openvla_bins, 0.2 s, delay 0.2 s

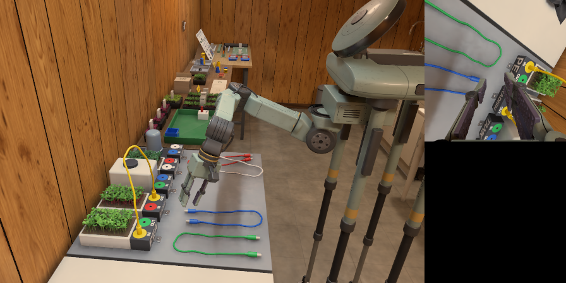R -69 181 1014, -37 88 31, -85 -18 -49, 34. Base. Camera 751, 2 -89 -45

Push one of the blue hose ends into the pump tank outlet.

137 131 140 150 73 101 71 128 128 128
